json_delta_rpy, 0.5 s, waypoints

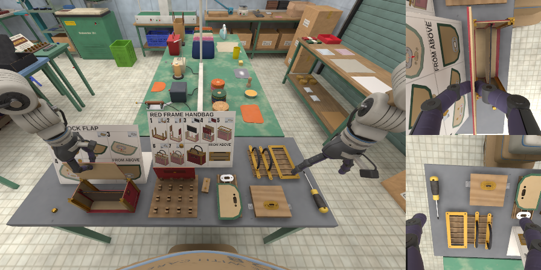R 332 -361 302, 0 0 -100, 0 100 0, 126, tips 0 -74 146, 0 74 147. L 384 401 252, 2 0 -100, -100 0 -2, 0, tips 0 7 145, 0 -7 146. Base. Head 0 48. Camera 95 0 735, 67 0 -74, 0 -100 0

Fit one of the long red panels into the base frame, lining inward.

{"right": {"position": {"x": 0.1, "y": 0.0, "z": 0.0}, "thumb": {"thumb_x": 0.0, "thumb_y": 0.1, "thumb_z": 0.0}, "index": {"index_x": 0.0, "index_y": -0.1, "index_z": 0.0}}, "left": {"position": {"x": 0.1, "y": -0.2, "z": -71.3}, "thumb": {"thumb_x": 0.0, "thumb_y": -16.8, "thumb_z": -8.9}, "index": {"index_x": 0.0, "index_y": 25.5, "index_z": -14.5}}}
